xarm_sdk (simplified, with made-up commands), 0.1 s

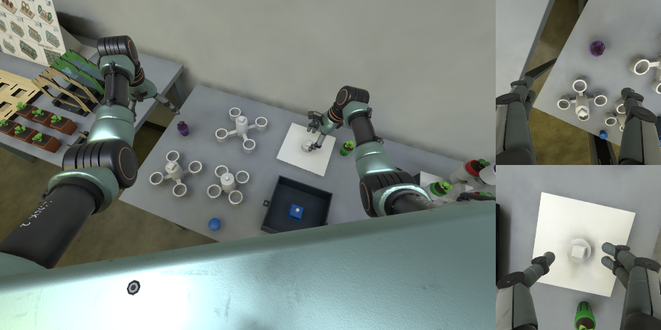R 555 -334 781, 8 25 -97, 95 -31 -1, 70, tips 0 -44 145, 12 43 146, -12 43 146. L 657 237 911, 0 0 -100, 0 -100 0, 126, tips 0 75 145, 12 -74 147, -12 -74 147. Base. Head -9 63. Camera 117 -10 1500, 45 -7 -89, -15 -99 0
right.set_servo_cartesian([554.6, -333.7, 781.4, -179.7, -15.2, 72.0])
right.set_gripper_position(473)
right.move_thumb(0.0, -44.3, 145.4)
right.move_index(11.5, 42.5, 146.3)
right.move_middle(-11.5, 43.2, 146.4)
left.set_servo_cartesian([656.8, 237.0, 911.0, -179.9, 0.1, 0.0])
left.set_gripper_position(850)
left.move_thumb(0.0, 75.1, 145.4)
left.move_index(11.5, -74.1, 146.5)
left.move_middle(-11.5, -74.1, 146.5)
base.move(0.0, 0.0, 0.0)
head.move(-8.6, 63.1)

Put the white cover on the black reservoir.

right.set_servo_cartesian([554.8, -333.0, 755.0, -179.8, -15.1, 72.1])
right.set_gripper_position(419)
right.move_thumb(0.0, -39.3, 145.4)
right.move_index(11.5, 37.5, 146.3)
right.move_middle(-11.5, 38.2, 146.4)
left.set_servo_cartesian([656.8, 237.1, 910.8, -179.9, 0.1, 0.0])
base.move(-0.1, 0.1, 0.0)
